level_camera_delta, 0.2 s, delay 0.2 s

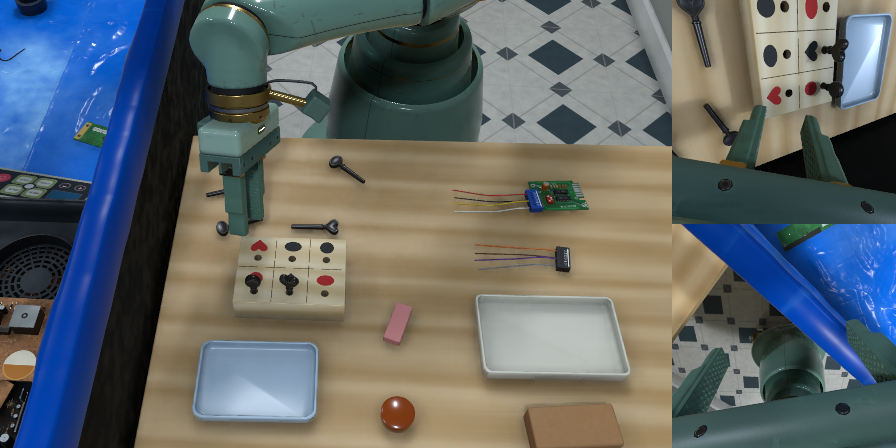R -182 517 825, 0 100 0, -82 0 57, 110. L -91 643 505, 2 89 -45, -31 -42 -85, 34. Camera 721, 1 79 61, 100 -2 0

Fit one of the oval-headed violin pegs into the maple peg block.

R500500500 L495508530533454529500
